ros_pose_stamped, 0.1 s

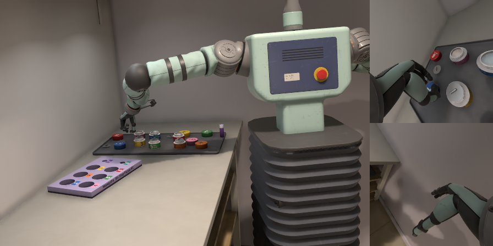R 378 -136 164, 0 0 -100, 100 0 0, 81, tips 13 -10 103, 18 89 104, 3 90 105. L 325 618 59, 0 0 -100, -70 -72 0, 5, tips 15 -26 90, 15 -53 92, 6 -36 62. Base. Camera -1452 465 544, 97 -5 -25, -7 -99 -8
right_pose: {position: {x: 0.3783, y: -0.1363, z: 0.1635}, orientation: {x: -0.707, y: -0.707, z: 0.002, w: 0.001}}
right_gripper: {position: 0.0806}
right_thumb: {thumb_x: 0.0127, thumb_y: -0.0104, thumb_z: 0.1033}
right_index: {index_x: 0.0178, index_y: 0.0890, index_z: 0.1043}
right_middle: {middle_x: 0.0034, middle_y: 0.0896, middle_z: 0.1053}
left_pose: {position: {x: 0.3253, y: 0.6181, z: 0.0594}, orientation: {x: 0.927, y: -0.376, z: 0.001, w: 0.002}}
left_gripper: {position: 0.0055}
left_thumb: {thumb_x: 0.0147, thumb_y: -0.0263, thumb_z: 0.0902}
left_index: {index_x: 0.0147, index_y: -0.0527, index_z: 0.0919}
left_middle: {middle_x: 0.0056, middle_y: -0.0361, middle_z: 0.0617}
base: {forward: 0.0000, left: 0.0000, turn_left: 0.000}

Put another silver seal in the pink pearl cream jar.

right_pose: {position: {x: 0.3786, y: -0.1359, z: 0.1634}, orientation: {x: -0.707, y: -0.707, z: 0.002, w: 0.002}}
right_thumb: {thumb_x: 0.0126, thumb_y: -0.0103, thumb_z: 0.1033}
left_pose: {position: {x: 0.3339, y: 0.6699, z: 0.0594}, orientation: {x: 0.940, y: -0.342, z: 0.000, w: 0.000}}
left_gripper: {position: 0.0059}
left_thumb: {thumb_x: 0.0148, thumb_y: -0.0261, thumb_z: 0.0903}
left_index: {index_x: 0.0147, index_y: -0.0525, index_z: 0.0915}
left_middle: {middle_x: 0.0055, middle_y: -0.0361, middle_z: 0.0629}
base: {forward: 0.0001, left: 0.0001, turn_left: 0.000}
